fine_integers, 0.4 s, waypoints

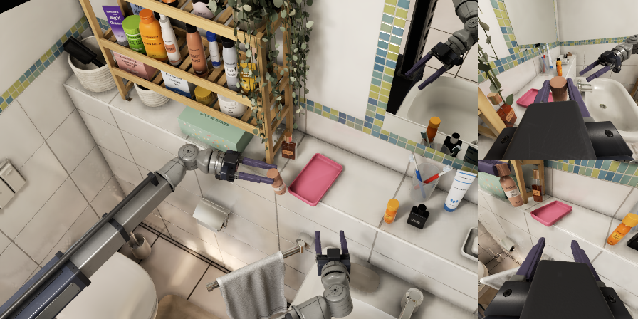R 740 -384 65, 78 45 -43, 50 -87 0, 54. L 795 -173 146, 30 -95 -9, -95 -30 0, 34. Camera 153 -597 1393, 43 35 -83, 52 -85 -9
73982,-38400,6542,-23681,-6287,-14896,5357,79467,-17327,14638,15081,-11091,13724,3351

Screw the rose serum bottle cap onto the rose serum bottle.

76698,-41709,7620,-25117,-2671,-16709,5357,85402,-18696,14252,17473,-9110,15659,1784
